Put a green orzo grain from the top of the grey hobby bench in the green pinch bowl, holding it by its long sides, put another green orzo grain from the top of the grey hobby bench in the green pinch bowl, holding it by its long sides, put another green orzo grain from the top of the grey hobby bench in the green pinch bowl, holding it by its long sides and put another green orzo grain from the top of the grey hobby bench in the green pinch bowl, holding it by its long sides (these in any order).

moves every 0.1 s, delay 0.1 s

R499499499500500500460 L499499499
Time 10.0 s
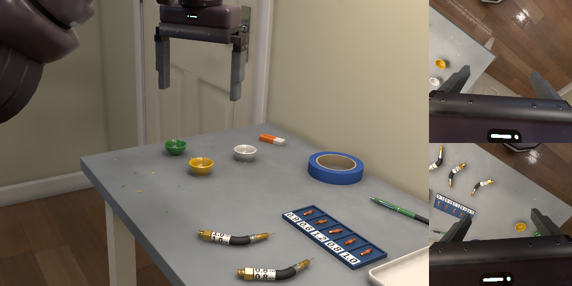C522 R494554439500600500410500543110e504473365 L417541493500600500410500543110e353466451

R500501495503499501460
R503503488507497502460
R507506477510496502500e512512458
R509509466510495502500e509515446
R510511461510494503460e510526441
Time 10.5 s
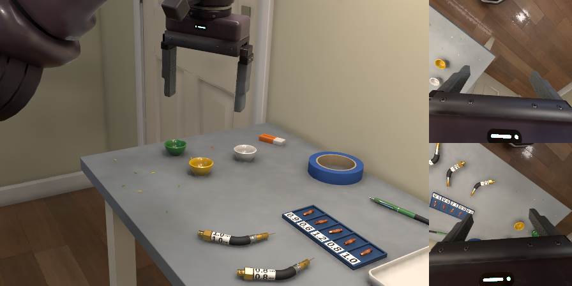C522 R496556432497599510408493538096e508477354 L417541493500600500410500543110e353466451

R511513460509495502460e509538441 L498500499
R509513465508496501460e508547452
R504509478505497501460e506539472
R501505488502498500471
R502503490501499500500e502519492
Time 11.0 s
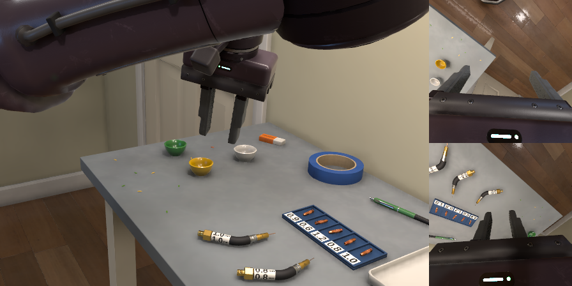C522 R501562416491596525406484528024e514498326 L418541493500600500410500543110e353466451

R502503489501499500500e502521491
R501503489502499500500e500519492
R501503490e497507490
R502503489502499500500e491496487
R501504489e490491485
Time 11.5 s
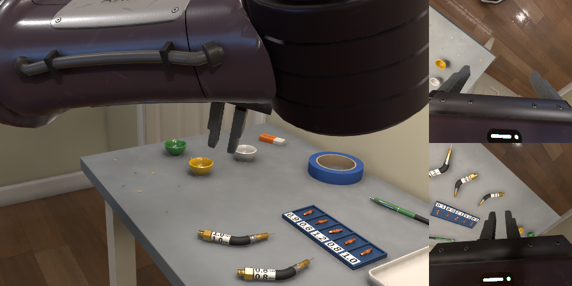C522 R503565411490596527405482526016e514509321 L418541493500600500410500543110e353466451

R500503489502499500500e488489485
R502506487503498500500e482482480
R504511479505497500500
R505516471507496501500
R505522469507496500500
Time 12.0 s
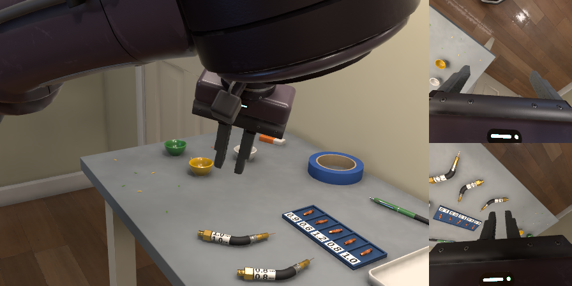C522 R505569403488594533404480521016e504499308 L417541493500600500410500543110e353466451

R503531470505495499500
R497537484502494498500
R490537507499494497500
R483533526496494496500
R480526536494495496500
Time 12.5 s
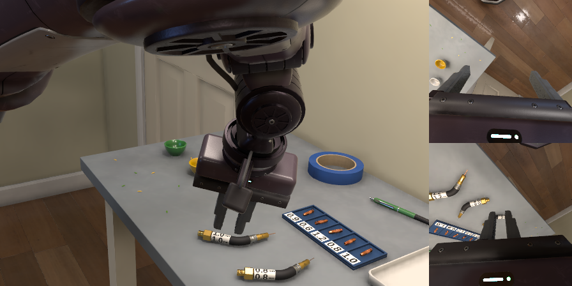C522 R504587397487592536402482509016e496495301 L417541493500600500410500543110e353466451

R480519539493495495500
R482515538493495495500
R483512536494495496500
R484509532494496497500e520553557 L498499499
R485506529495496497500e512533555
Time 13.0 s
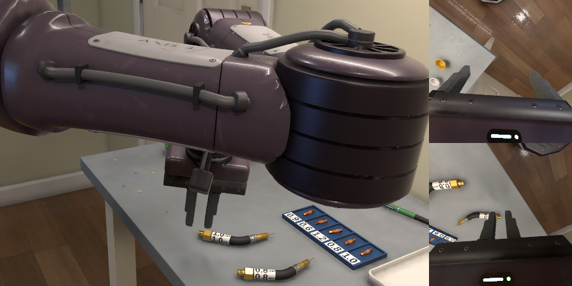C522 R494597418490597524401490501016e518524327 L418541493500600500410500543110e353466451

R486505530495496497500e509513554
R485507531494495497500e507498557
R485507534494495496500e503491561
R485506535494495496500e498486561
R485506534493495497500e492486561
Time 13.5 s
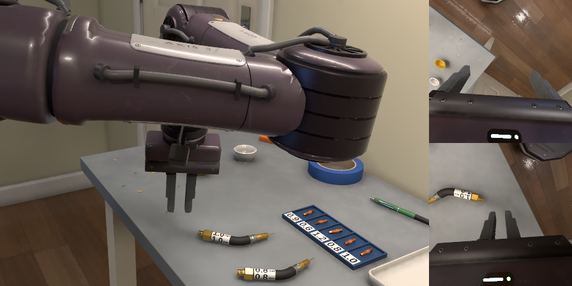C522 R486601435495599512400496493016e522530358 L417541493500600500410500543110e353466451

R487504528492496497500e488484556
R490503520492497497500e487482544
R495501511495498498500e490487528
R497499504498499499500
hold
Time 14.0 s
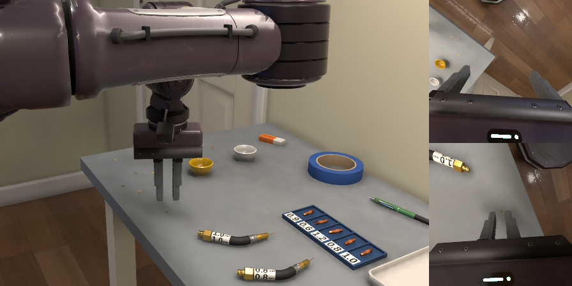C522 R481603447500600500401500487016e516522383 L417541494500600500410500543110e353466451

hold
hold
hold
hold
R498499499
hold
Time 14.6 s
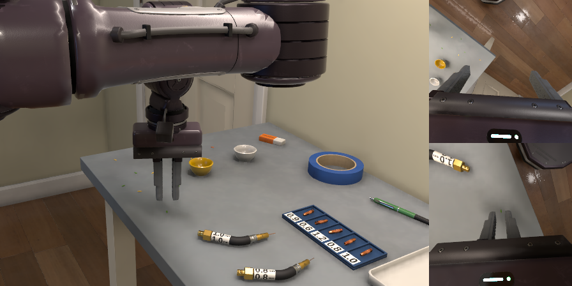C522 R481603447500600500401500487016e515521384 L417541493500600500410500543110e353466451

hold
hold
R499507499500499500500e499498503
R499516499e499497505
R499518500e498496506
R499516500500499500500e498496506
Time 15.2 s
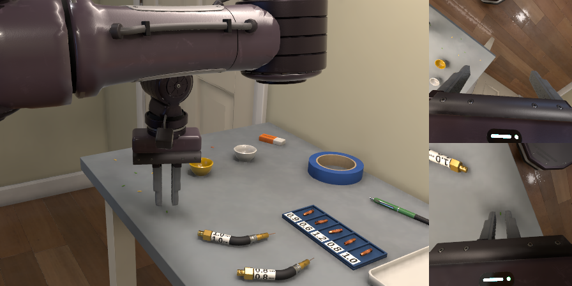C522 R480607447500600500401500486016e515521385 L417541493500600500410500543110e353466451

R499511499e498495505
R499507499e498498504
R499506499500500500484e498499504
Re500501502
hold
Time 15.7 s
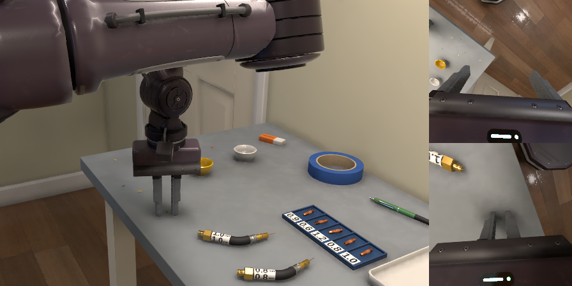C522 R480611447500600500401500485016e514518386 L417541493500600500410500543110e353466451

hold
R499506498
hold
hold
hold
R499497498e498495502
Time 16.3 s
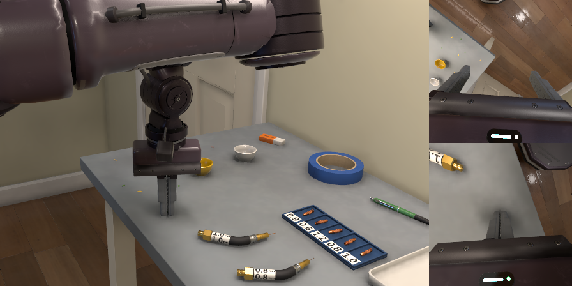C522 R480611447500600500401500485002e514518387 L417541493500600500410500543110e353466451

R499487498e498486501
R499477500502499500500e498480499
R499475502502498499500e498478499
R498481507503497499500e496485503
R499487515504496499500
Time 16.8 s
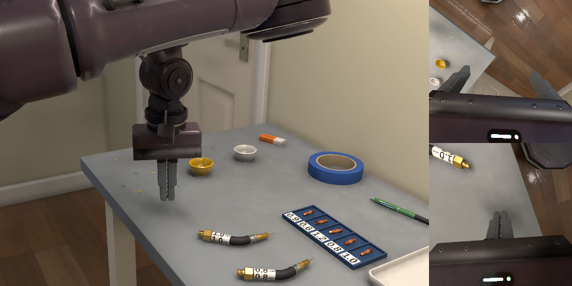C522 R481603448500600502401501483002e514510385 L417541493500600500410500543110e353466451

R500491526504496499500
R500493537504496498500
R499495543505496498500
R500495545505496498500
R500495546505496498500e479498529
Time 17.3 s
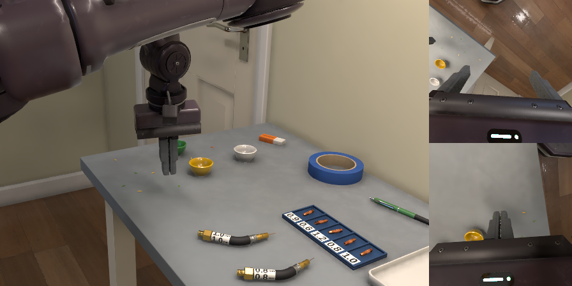C522 R480599466502599510403504476002e509508393 L417541493500600500410500543110e353466451

R500497547505496498500
R500498546505496498500
R500500546505496498500
R500501546505497498500
R501502545505497498500
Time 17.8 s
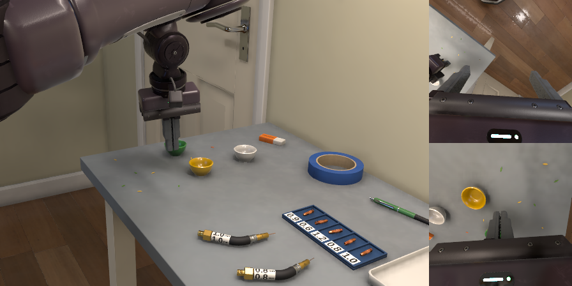C522 R480598492504598519405509469002e496509408 L417541493500600500410500543110e353466451

R500504540504496498500
R500504534504497498500
R500505525504498498500
R500506515503498499500
R500504506
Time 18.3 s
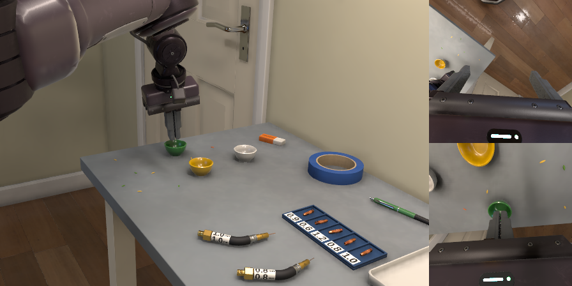C522 R479601512505597525408514465002e479515420 L417541494500600500410500543110e353466451

hold
R500499498
hold
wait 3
R501500497
R501500495
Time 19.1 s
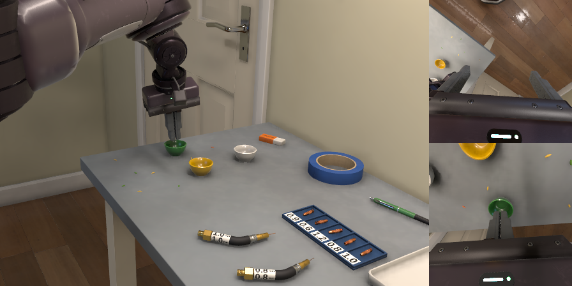C522 R479602513505596526408514464002e476517421 L417541493500600500410500543110e353466451

hold
hold
hold
R500504498
R501508498
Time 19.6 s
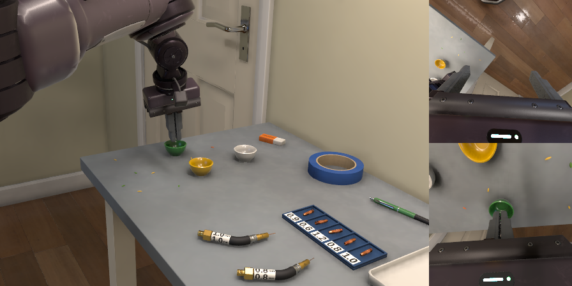C522 R480602512505596526408514464002e477517421 L417541493500600500410500543110e353466451

R500509497
R499507497500500500510
R499504498500500500506
hold
R500499498
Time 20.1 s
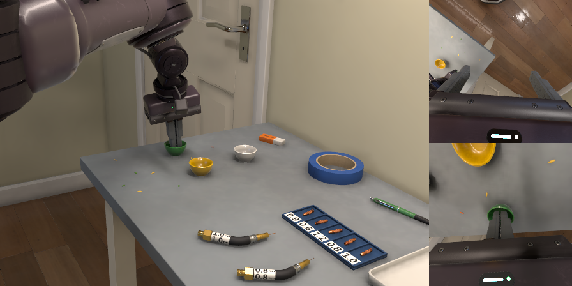C522 R480606512505597526408514464003e477519421 L417541493500600500410500543110e353466451

hold
hold
hold
hold
hold
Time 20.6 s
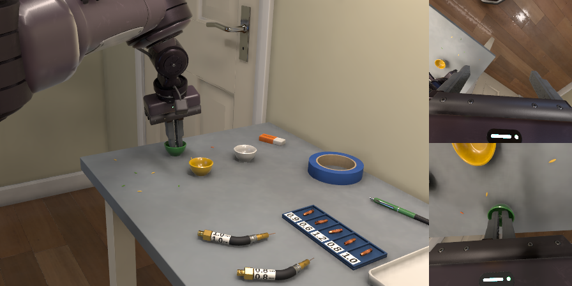C522 R480606512505597526408514464005e477519421 L417541493500600500410500543110e353466451

hold
R499491497
R498483496500499500510
R493482490497494499500
R486486481492488499500
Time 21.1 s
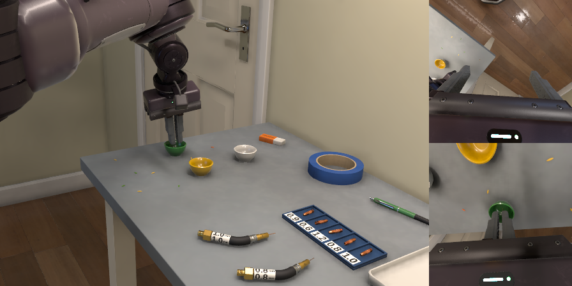C522 R480603512505596526408514464005e478517421 L417541494500600500410500543110e353466451

R477490470490485499500
R469495461490484499500
R468501458490484500500e507486494
R469506461490484501500e501492498
R476510470491485501500
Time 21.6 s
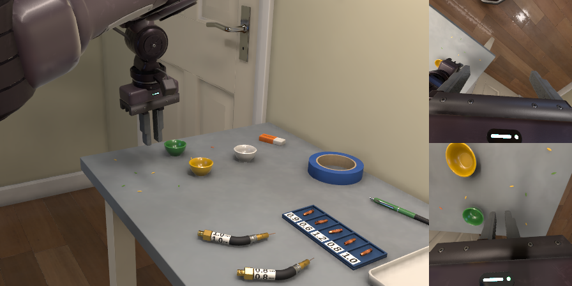C522 R467599496502599511422508438015e482509418 L417541493500600500410500543110e353466451

R484512480492488501500
R493508489495493501500
hold
R500499498
hold
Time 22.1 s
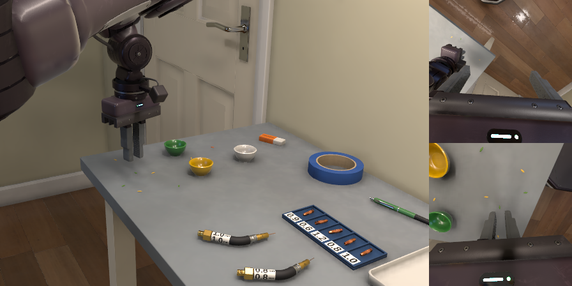C522 R460603487500600500434500425015e480509419 L417541494500600500410500543110e353466451

hold
hold
hold
R500500500
hold
hold
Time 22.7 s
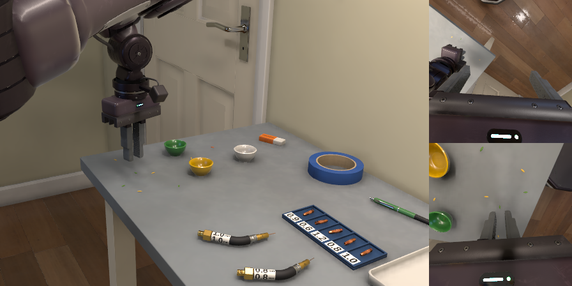C522 R460603487500600500434500425015e480509419 L417541493500600500410500543110e353466451

hold
R500505498
R500512498
R500515498
R500515499
R499512499
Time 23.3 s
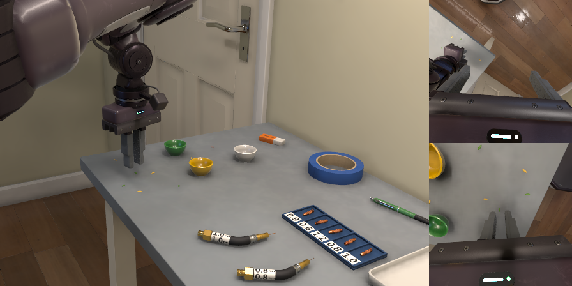C522 R460607487500600500434500425015e480512419 L417541493500600500410500543110e353466451

R499507499
R500503498
hold
hold
R500500498500500500485
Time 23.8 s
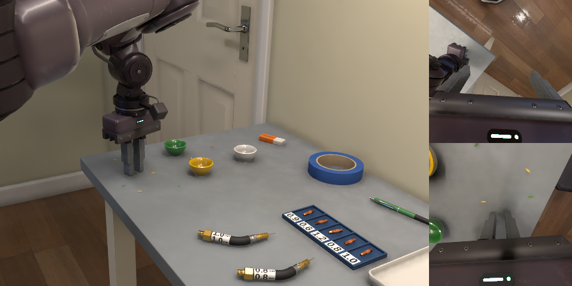C522 R460611487500600500434500425015e479514420 L417541493500600500410500543110e353466451

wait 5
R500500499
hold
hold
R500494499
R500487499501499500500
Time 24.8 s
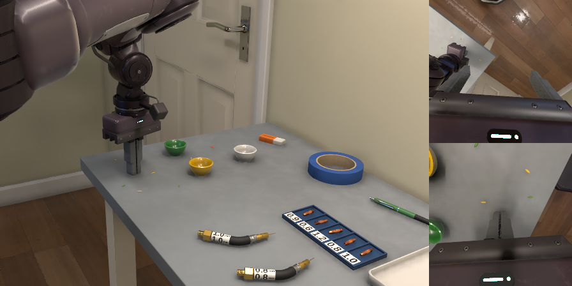C522 R460611487500600500434500425002e479514420 L417541493500600500410500543110e353466451

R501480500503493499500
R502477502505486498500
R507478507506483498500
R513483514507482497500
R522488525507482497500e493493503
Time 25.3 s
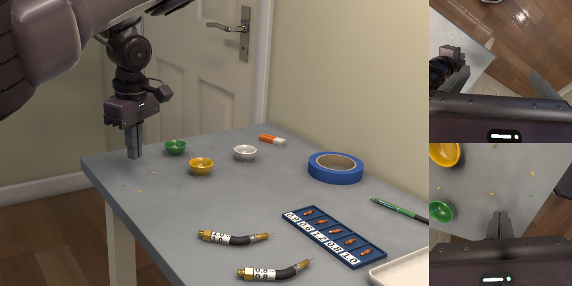C522 R462602489502600507448506415003e483507417 L417541493500600500410500543110e353466451

R529492534507482496500
R530497538507482496500
R528503534507482495500
R521507525507483494500e491522508
R514509515506485494500e498521504
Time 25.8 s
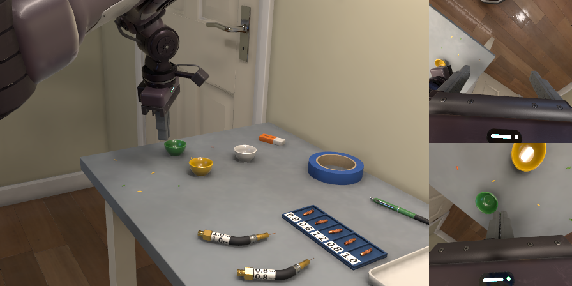C522 R476599507504598520481520404002e477508420 L417541494500600500410500543110e353466451

R507507506504491497500
hold
hold
R500499498500500500500
R500499498
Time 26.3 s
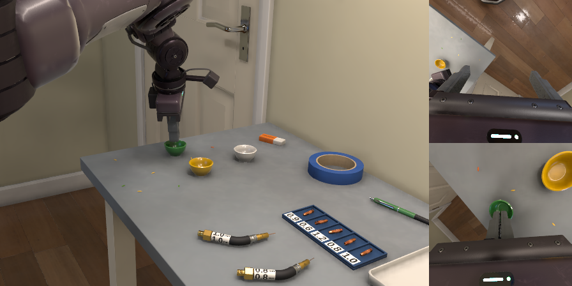C522 R479602512505596526496526404002e478513420 L417541493500600500410500543110e353466451

R500500498
R501504500
R503509501
R502510500
R500508499500500500510
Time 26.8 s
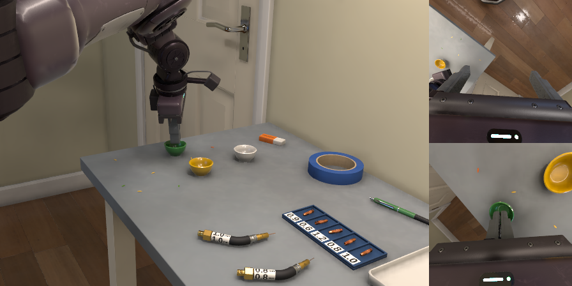C522 R480604513505596526496526404002e477514421 L417541493500600500410500543110e353466451

R500503498500500499506
hold
hold
hold
hold
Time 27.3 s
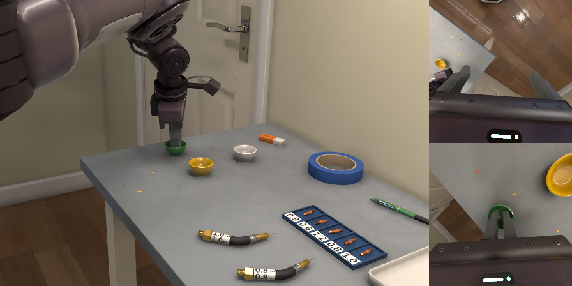C522 R480606513506596526497526404005e476516422 L417541493500600500410500543110e353466451

hold
hold
R499499498
hold
R499499497
